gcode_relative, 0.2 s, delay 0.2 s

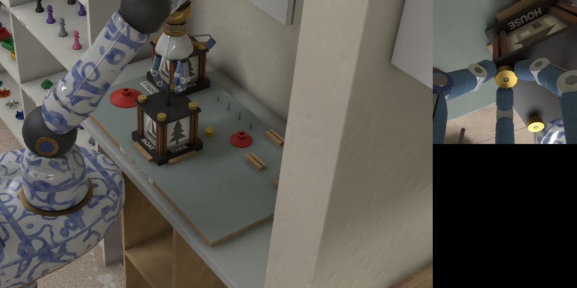R 450 127 158, -4 -4 -100, -83 -55 6, 21, tips 0 -18 148, 16 10 146, -16 9 147. Base. Camera -397 -1144 1173, 49 62 -62, 81 -58 5

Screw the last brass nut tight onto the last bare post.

G91 G1 X-0.2 Y-0.1 Z0.5 A-0.5 B-1.3 C-23.9 S2.9
M100 (thumb) 0.0 8.9 -2.2
M100 (index) -4.2 -2.7 -3.0
M100 (middle) 2.9 -1.7 -3.2
